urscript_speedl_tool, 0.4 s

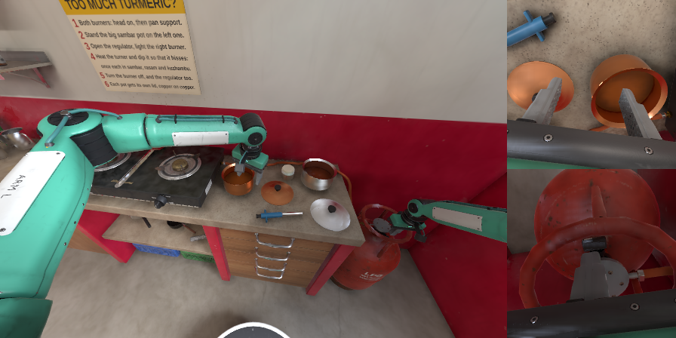R 649 737 410, 1 100 9, -99 0 14, 0. L -19 425 458, -6 99 15, -87 -13 47, 68. Base. Head -1 40. Camera 1368, 0 65 76, 100 0 0

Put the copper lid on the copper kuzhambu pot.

speedl(in_tool([0.062, 0.028, -0.210, -0.01, 0.01, 0.03]), a=5) # right
rq_move(188) # right
speedl(in_tool([-0.117, -0.142, 0.058, 0.22, 0.17, 0.07]), a=5) # left
rq_move(91) # left
set_base([0.000, 0.000, 0.000])
set_head([0.00, 0.00])
